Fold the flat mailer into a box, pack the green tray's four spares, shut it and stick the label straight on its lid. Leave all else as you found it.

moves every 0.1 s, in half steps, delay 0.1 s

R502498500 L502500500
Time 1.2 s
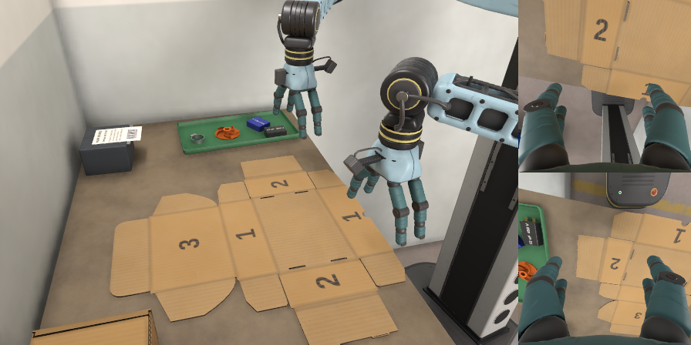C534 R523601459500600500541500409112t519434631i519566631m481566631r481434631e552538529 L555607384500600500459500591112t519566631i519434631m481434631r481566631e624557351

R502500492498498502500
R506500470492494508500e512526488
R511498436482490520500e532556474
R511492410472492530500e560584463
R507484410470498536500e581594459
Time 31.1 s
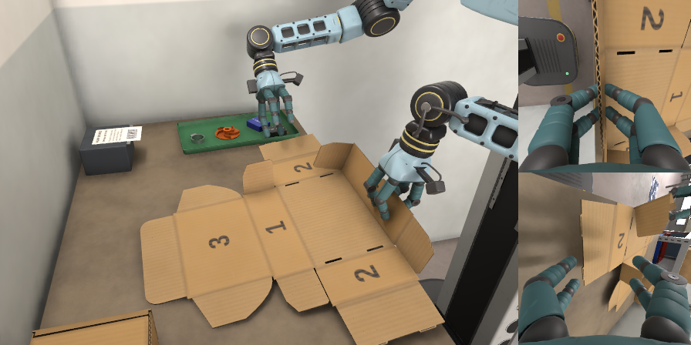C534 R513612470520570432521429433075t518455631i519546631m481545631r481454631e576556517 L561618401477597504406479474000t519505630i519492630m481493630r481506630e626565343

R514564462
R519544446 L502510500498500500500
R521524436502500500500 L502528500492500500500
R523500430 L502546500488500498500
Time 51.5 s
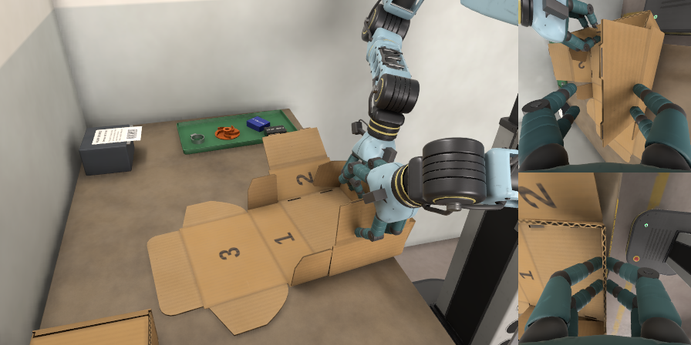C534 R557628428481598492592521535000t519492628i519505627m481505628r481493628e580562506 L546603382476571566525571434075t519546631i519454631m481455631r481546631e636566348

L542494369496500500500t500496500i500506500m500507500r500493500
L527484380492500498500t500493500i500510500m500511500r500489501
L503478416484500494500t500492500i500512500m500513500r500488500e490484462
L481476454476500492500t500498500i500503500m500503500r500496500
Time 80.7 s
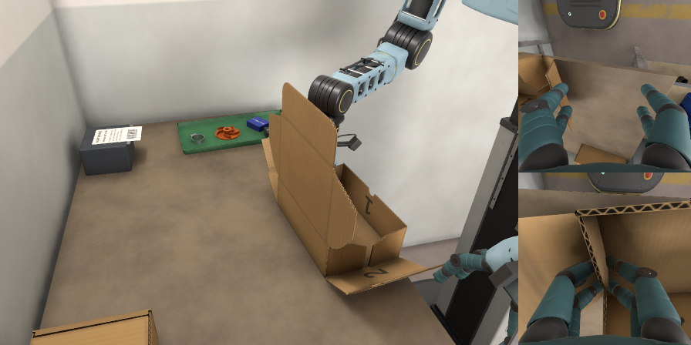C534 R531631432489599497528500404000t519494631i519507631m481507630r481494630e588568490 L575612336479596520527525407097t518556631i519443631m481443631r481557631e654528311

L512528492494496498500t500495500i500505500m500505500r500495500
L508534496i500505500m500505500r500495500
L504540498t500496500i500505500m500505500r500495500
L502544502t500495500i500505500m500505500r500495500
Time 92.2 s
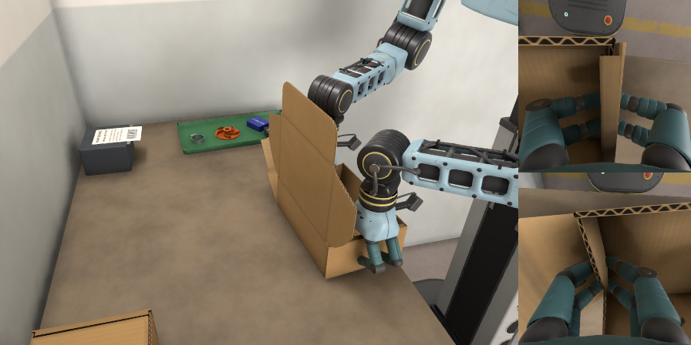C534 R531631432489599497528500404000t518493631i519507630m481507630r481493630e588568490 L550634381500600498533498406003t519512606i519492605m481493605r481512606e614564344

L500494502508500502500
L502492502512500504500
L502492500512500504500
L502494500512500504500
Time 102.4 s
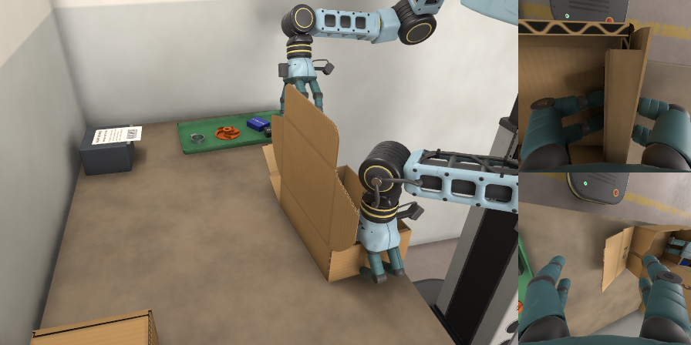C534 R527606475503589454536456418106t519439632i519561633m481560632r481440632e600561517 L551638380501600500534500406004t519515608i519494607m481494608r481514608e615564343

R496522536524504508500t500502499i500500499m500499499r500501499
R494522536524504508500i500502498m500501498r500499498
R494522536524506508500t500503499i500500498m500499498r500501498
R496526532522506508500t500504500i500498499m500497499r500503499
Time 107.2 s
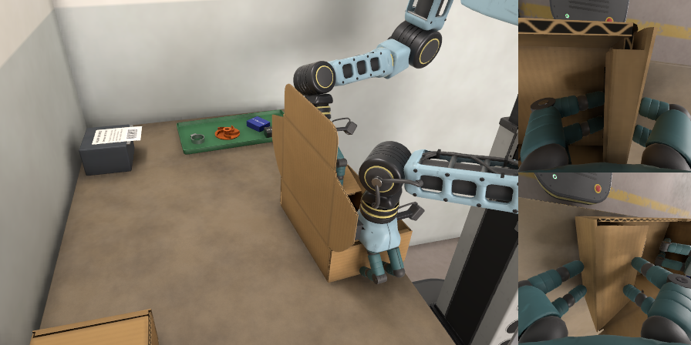C534 R535624428507591458532458415058t519469615i519543627m481532616r481469616e595569494 L551638380501600501534500406004t519515608i519494607m481494608r481514608e615563343

R500520500536502508500t500504496m500496496r500504496
R500520502534502508500m500497497
R500522504534502506500t500503497m500497497r500503497
R500522506530502506500t500503498m500501500r500503498
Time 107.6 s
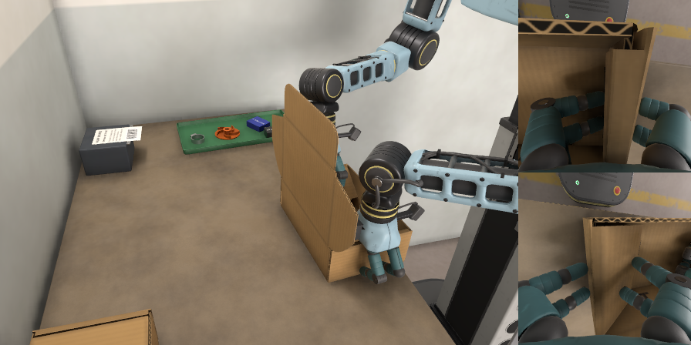C534 R535628429503597476533477408053t519474610i519543627m481526611r481473611e592569491 L551638380501600501534500406004t519515608i519494607m481494608r481514608e615563343

R500522506528502504500t500504499m500501501r500503498
R498520506524502504500t500505500m500502502r500504499
R498520506522500502500t500505500r500505500
R500516508518500502500t500499500r500505500
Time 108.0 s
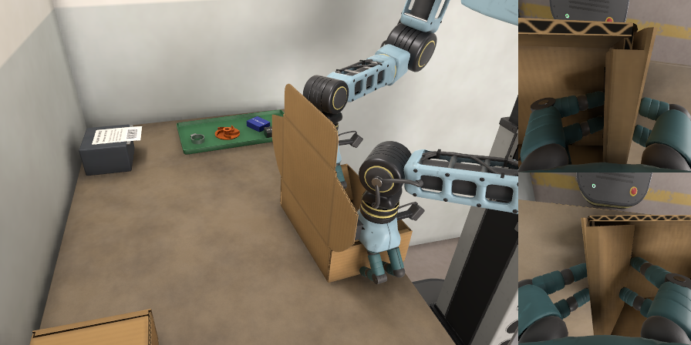C534 R534631430500600492532492406047t519479609i519542627m481526610r481477609e590569487 L551638380501600500534500406004t519515608i519494607m481494608r481514608e615563344

R500514508514500500500t500498500r500505500
R500508508510500500500r500505500
R500506508t500507496i500483498m500490495r500508495
R500502508498500498500t500513492i500466492m500481489r500514489
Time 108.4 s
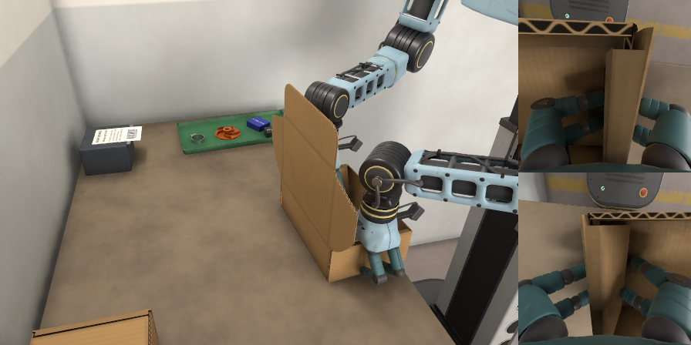C534 R534633431499600500533500405048t519478609i519542627m481527611r481482609e588568485 L551638380501600500534500406004t519515608i519494607m481494608r481514608e615563343

R500500506494500498500t500516489i500456483m500475482r500518483
R500496506490500496500t500511492i500468486m500480486r500516487
R500496506488500496500i500476489m500484489r500514489
R500494504486500496500t500510493i500491491m500486493r500515494
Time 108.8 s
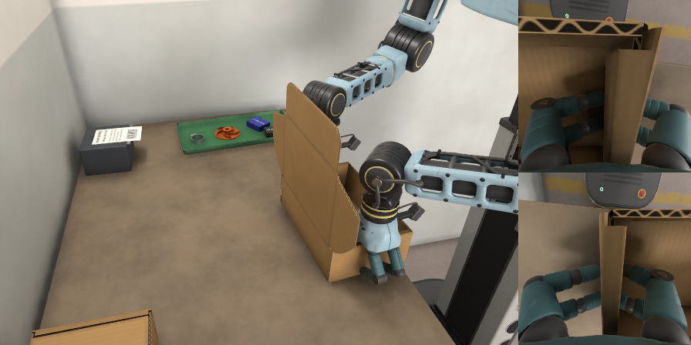C534 R534633432501600496532496405004t519490605i519510620m481511603r481491601e588568486 L551638380501600501534500406004t519515608i519494607m481494608r481514608e615563343

R500494504486500496500t500515492i500492477m500486493r500519493e510502508
R500494504486500496500
R500494504488500496500i500491480m500483488r500517490
R500496502492500496500i500491487m500481484r500517488 Lt500496498i500506496
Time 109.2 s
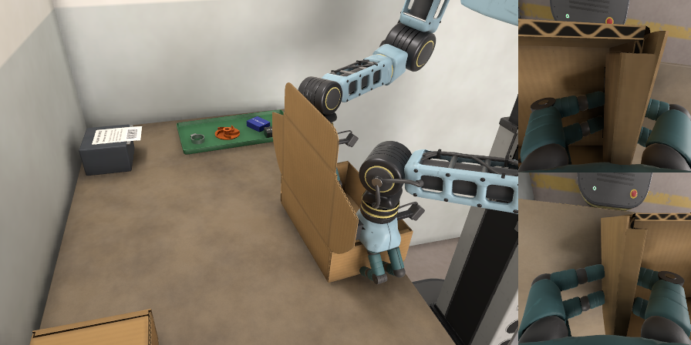C534 R534633433503599488532488406003t519495606i519514612m481514608r481495605e590569488 L551638380501600501534500406004t519515607i519495607m481494608r481514608e615564343

Ri500491491r500516487
Rt500510490i500491492m500480482
Ri500491494r500516486
hold
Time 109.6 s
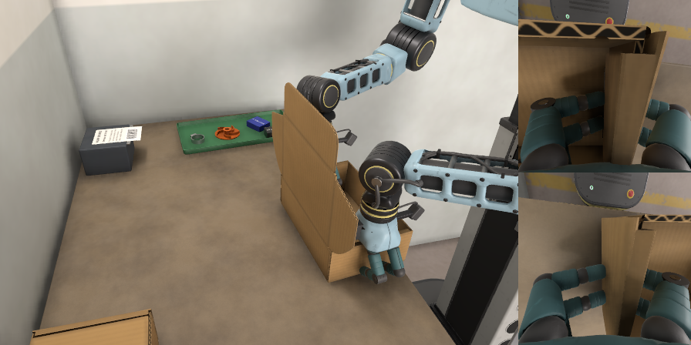C534 R534632433504599486533485407003t519496606i519515611m481514608r481495605e590569489 L551638380501600501534500406004t519515607i519495607m481494608r481514608e615564343

Rt500510489i500492495m500480480
hold
R502502498504500496500t500508491i500496498m500482484r500513489
R504506498512500494500t500507493i500499498m500484487r500511491
R504510498520500494500t500506494i500500499m500486489r500510493
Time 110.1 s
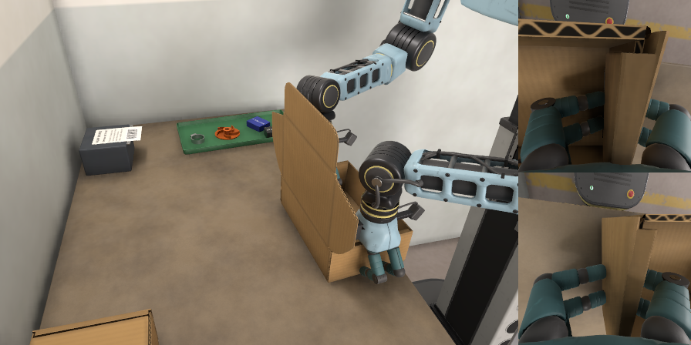C534 R534632433504599486533486407004t519496606i519516612m481515608r481496605e590569489 L551638380501600501534500406004t519515607i519495607m481494608r481514608e615564343

R504512496526502492500t500505495i500501499m500487490r500509494
R504514496528502492500i500501498m500488490r500508494
R504516494528500492500t500504496i500502499m500489492r500507495
R504518494524500494500t500502498i500501500m500494497r500504498
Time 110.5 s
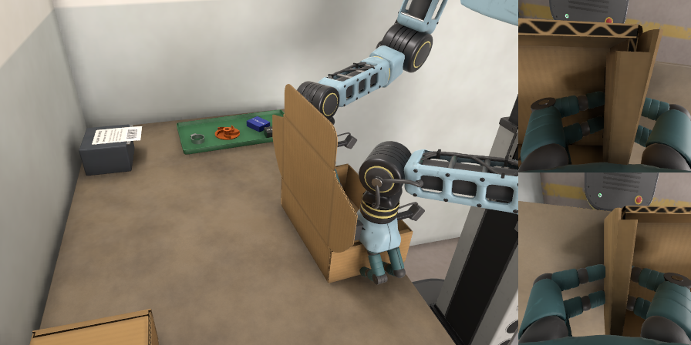C534 R534634433507600498533496406006t519496606i519517611m481515607r481496605e586568485 L551638380501600500534500406004t519515608i519495607m481494608r481514608e615564343

R504524496t500501500i500499501m500500502r500500501
R504530496510502496500t500499500i500501501m500503503r500498502
R504532496t500496500i500504500m500505502r500497501
R504526496t500488501i500507499m500509502r500489502
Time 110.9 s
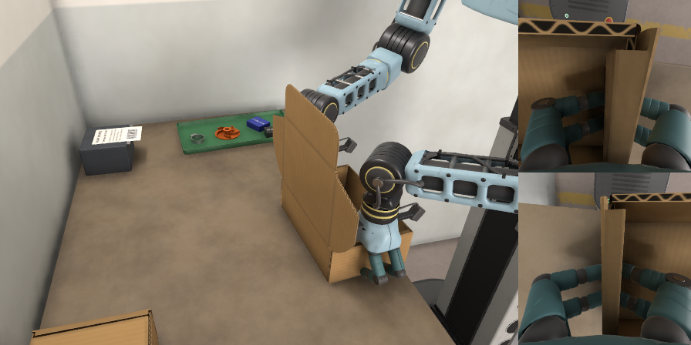C534 R534637433509599508533504406008t519494606i519518611m481516607r481494604e583567481 L552638380501600500534500406004t519515608i519495607m481494608r481514608e615563343

R506524498t500486502i500502499m500510502r500487503
R506524500t500488502i500499498m500505501r500487503
R506524502t500495502m500498501r500494503
R506518502t500503502i500493499m500495501r500503502
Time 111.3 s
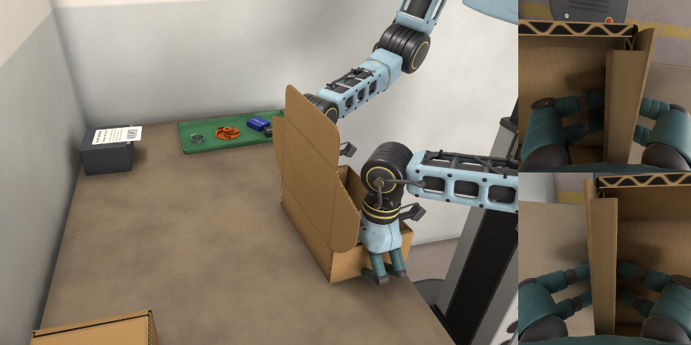C534 R534638432508599507532504405025t519481608i519522611m481524608r481482607e583567480 L552638379501600500534500406004t519515608i519495607m481494608r481514608e615563343

R506510504t500504501i500494499r500504501
R506504504504498498500t500505500i500494499m500496500r500505500
R506502502500498502500t500505499i500495499m500495500r500505500
R504502502494498508500t500505500i500495500m500495500r500505500
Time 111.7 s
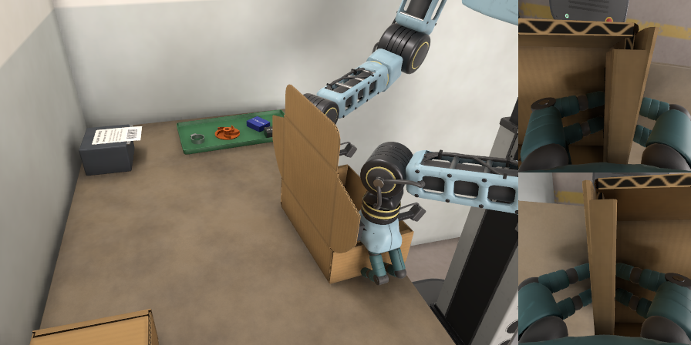C534 R534638432508599507532504405017t519483609i519516609m481519609r481484609e583568481 L552638379501600500534500406004t519515608i519495607m481494608r481514608e615564343

R504500502490500512500t500505500i500497500m500495500r500505500
R504500502490500512500t500505500i500501500m500495500r500505500
R504500502t500505500m500495500r500505500
Rt500499500m500495500r500499500
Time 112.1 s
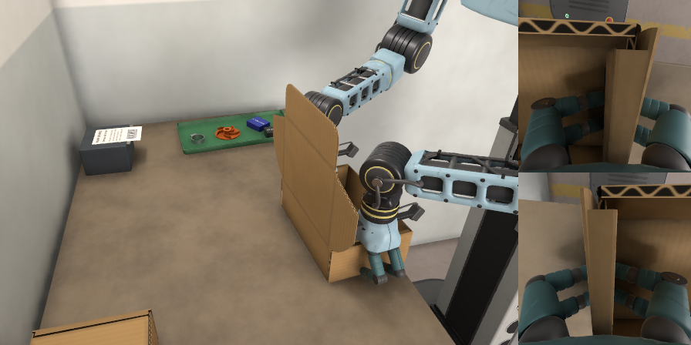C534 R534638432503600502532501405008t519489609i519513609m481514609r481488609e586568484 L551638380501600500534500406004t519515608i519495607m481494608r481514608e615564343

Rt500501499i500497499m500499499r500502498
Rt500502498i500494497m500497497r500504496
Rt500505496i500491495m500495495r500508494
hold
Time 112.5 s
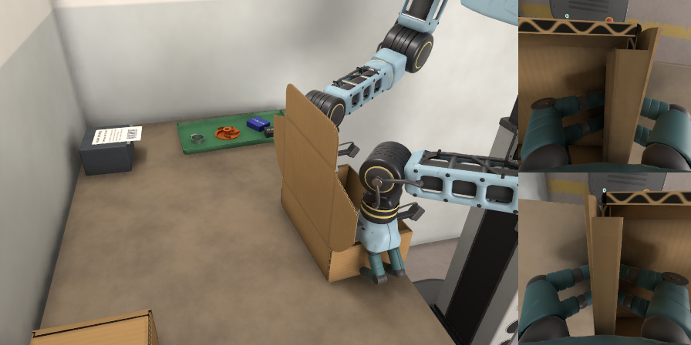C534 R534638432501600501532500405007t519489609i519512609m481512609r481489609e587568485 L551638380501600500534500406004t519515608i519495607m481494608r481514608e615564343

Rt500504497m500495496 B506499497
Ri500495497 B518496491
B531494485
B541492480
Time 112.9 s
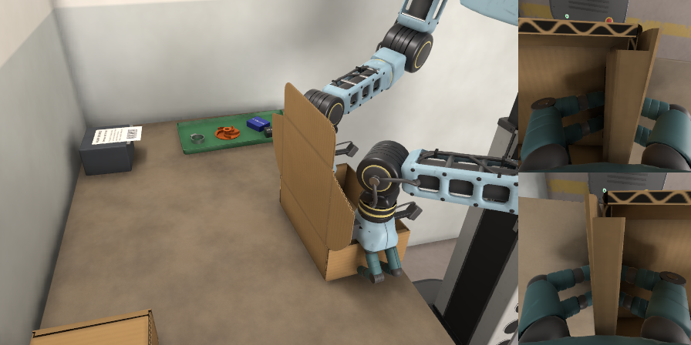C534 R532637433501600501531501405005t519490608i519511608m481511608r481490609e585568485 L549638381501600501533500405004t519515608i519495607m481494608r481514608e611564343

B548490477
B552488475
B553488474
B550489475
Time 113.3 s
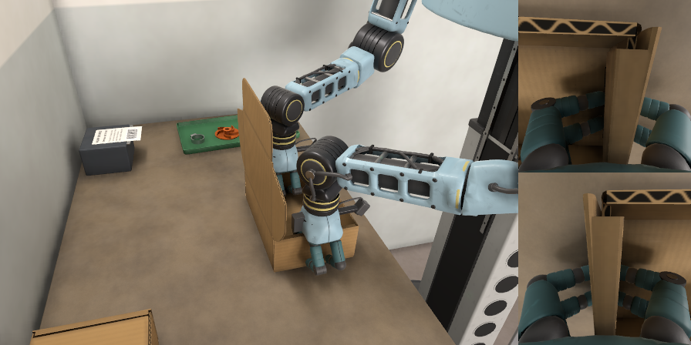C534 R511638439501600501525500403005t519490608i519511608m481511608r481490608e569568487 L525638386501600501526500404004t519515608i519495607m481494608r481514608e586564345

B544491478
B535493483
B524495489
B511497495
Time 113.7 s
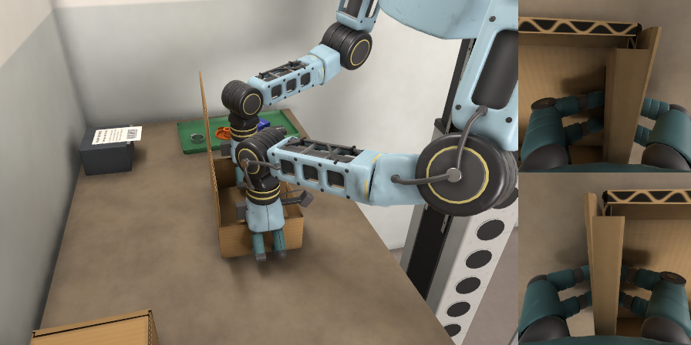C534 R493638447502600500518500402005t519490608i519511608m481511608r481490608e553568491 L503638393501600500520500402004t519515608i519495607m481494608r481514608e561564347

hold
hold
hold
hold
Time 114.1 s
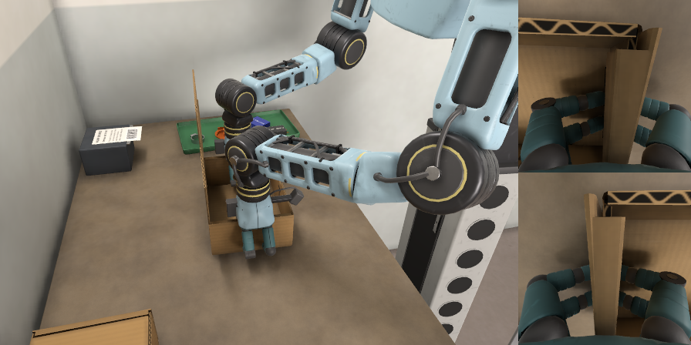C534 R491638448501600500517500402005t519490608i519511608m481511608r481490608e551569492 L500638394501600500519500402004t519515608i519495607m481494608r481514608e558564348

hold
hold
hold
hold
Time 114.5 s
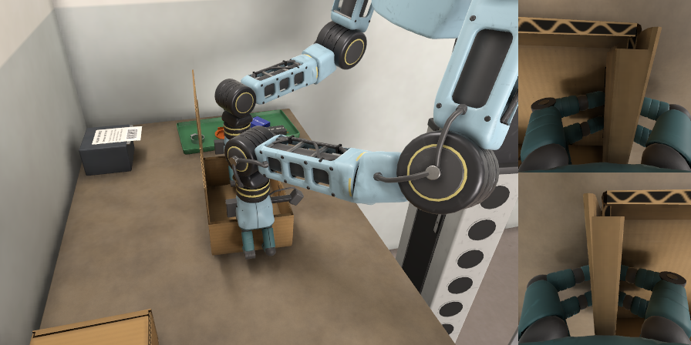C534 R490638448501600500517500402005t519490608i519511608m481511608r481490608e551568492 L500638394501600500519500402004t519515608i519495607m481494608r481514608e558564348

R494498504t500504498i500493495m500494496r500508495 L490500504
R484498508500502500500t500505497m500493495r500508494 L476500510500502500500
R464498518500506500500i500492494 L454500517500506500500
R450498523500508500500r500509494 L436500523500508500500
R440498527500510500500 L424500527500508500500
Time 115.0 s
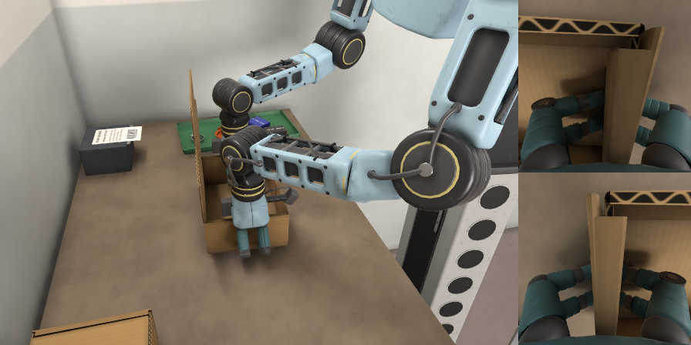C534 R488638449502600500516500401004t519491608i519511608m481511608r481490608e549568492 L497638395501600500518500402004t519515608i519495607m481494608r481514608e555563350

R442498527500508500500 L424500527500508500500
R454498523500508500500 L438500523500508500500
R466498518t500504498i500494496m500495497r500506496 L456500517
Rt500501499i500498499m500498499r500502499 L476500512
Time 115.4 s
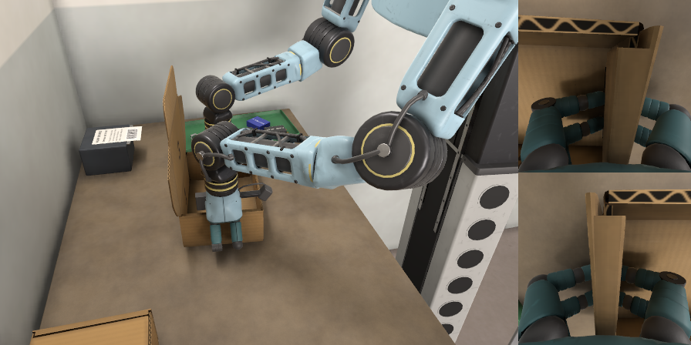C534 R479638454502600500511500401004t519491608i519511608m481511608r481490608e543566491 L485638399502600500513500401004t519515608i519495607m481494608r481514608e545562357

R492498504t500499500i500501500m500501500r500499500 Lt500496498i500504498m500504498r500493496
Rt500497500i500503500m500503500r500497500 Lt500499499i500501499m500501499r500498498
Lt500501500i500499500m500499500r500501500
Lt500501500
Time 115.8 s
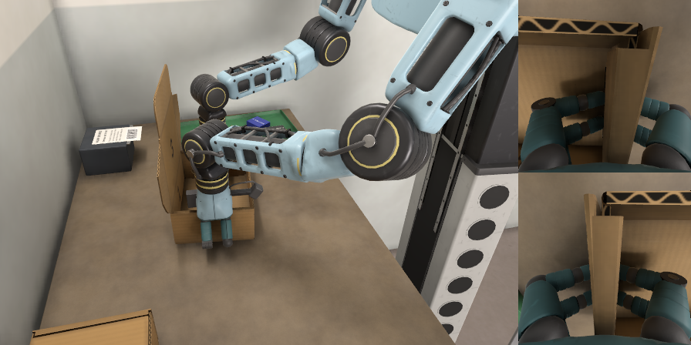C534 R476638455502600500510500401008t519489609i519512609m481512608r481488609e541566491 L481638400501600500512500401005t519515608i519494608m481493608r481514608e542561360

Rt500495500i500504500m500504500r500495500 L500500500m500499500
Lt500502500i500497500m500497500r500502500
Lt500503500i500496500m500497500r500503500
Rm500502501 Lt500503500m500497500
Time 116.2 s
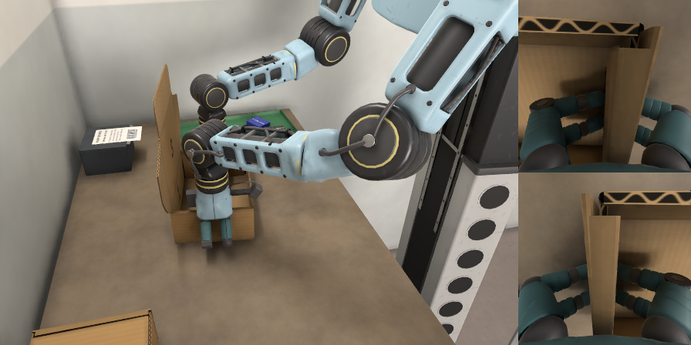C534 R476638455502600500510500401016t519484609i519516608m481516608r481484609e541566491 L481638400501600500512500401008t519517608i519493608m481492608r481516608e542561360

Li500496500m500496500
Lt500498500i500493500m500493500r500499500
Rt500496500i500504500m500504500r500497499 Lt500501501i500490501m500490501r500502501
Rr500497500 Li500491501
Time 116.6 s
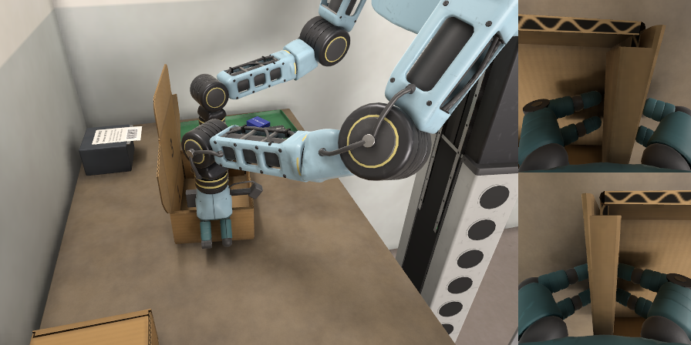C534 R476638455502600500510500401018t519483609i519517609m481517609r481482609e541566491 L481638400501600500512500401015t519520608i519488608m481487608r481519608e542561360

Rr500497500
Lr500502500
Rt500497500i500504500m500504500r500496500 Lt500504500i500496500m500496500r500504500
Lr500504500
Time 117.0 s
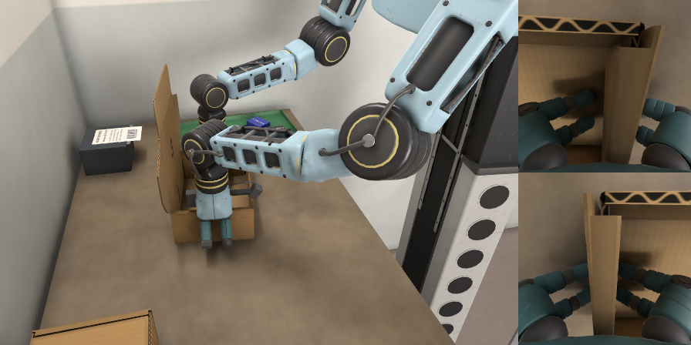C534 R476638455502600500510500401026t519479609i519521609m481521609r481479609e541566491 L481638400501600500512500401025t519521609i519480609m481480609r481520609e542561360

hold
Lt500501500
R502496500t500499500i500501500r500499500 L502498500t500501500i500498500m500498500r500501500
R502478500 L502480500500502500500
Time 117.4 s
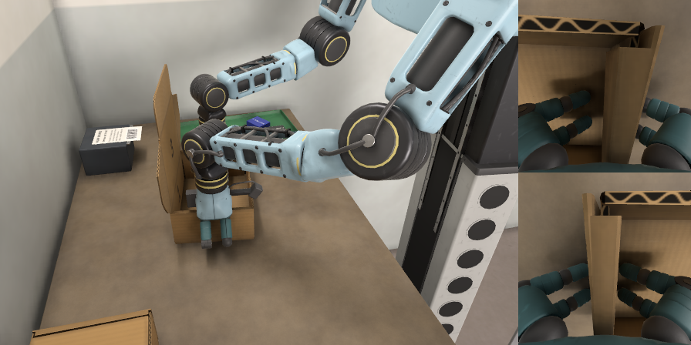C534 R476638455502600500510500401032t519476609i519524609m481524609r481476609e541566491 L481638400501600500512500401032t519524609i519476609m481476609r481524609e542561360

R502452500t500498501i500501501m500501501r500498501 L502458498t500502501i500498501m500498501r500502501
R504418500500502500500 L502422496500502500500i500498501
R508392502t500498502i500502502m500502502r500498502 L502394494500504500500t500502502i500497502m500498502r500503502
R520384518500500502500t500499501 L500376490498514502500t500502502i500498502
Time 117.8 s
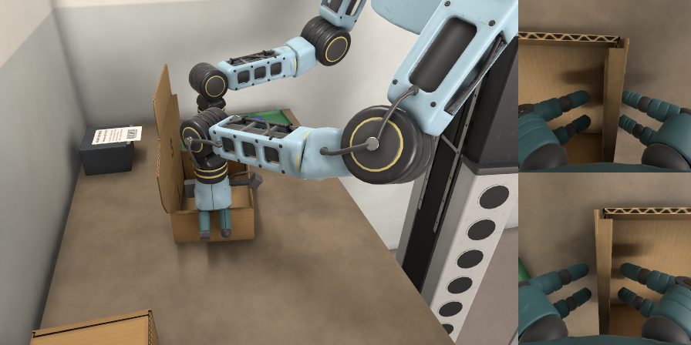C534 R476629455501600500510500400035t519474610i519525609m481525610r481475610e542566492 L481630400501600500511500401035t519526610i519475610m481474610r481526610e543561358

R533396542t500499501 L498372488498526504500i500498502m500498502r500502502
R549430573500496504500 L492380482496542510500m500499501
R563466599500494504500i500501501m500501501r500499501e575502577 L488394478496554514500
R573490615500494506500 L484410474496562518500
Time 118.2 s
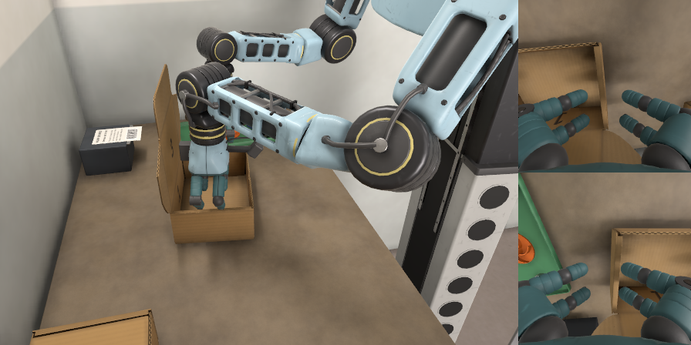C534 R481614462499600500510500401037t519473611i519526611m481526611r481473611e546567499 L480610397497600499496499400038t519527612i519473612m481473612r481528612e542558351

R577500619500492506500t500499501 L484424474496566518500
R577504621502492506500m500501500 L482430472496568518500
R577504619502492506500i500501501 L482434472496568518500
R575504619502492506500m500501500e601452581 L480436470496568520500
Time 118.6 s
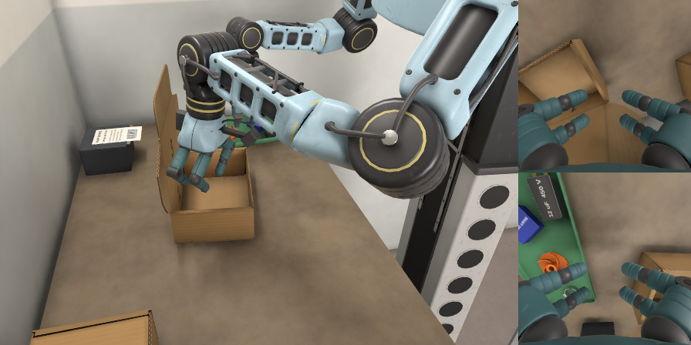C534 R493614482495600499514500401038t519473612i519527611m481527612r481473612e562565514 L477597393486599500460495409038t519527612i519473612m481473612r481528612e540553342

R573504613500494506500 L482436472496566520500
R563502597500494506500r500499500 L482436472496566520500
R549502577502496504500 L482436472496566520500
R529500548 L482436472496566520500
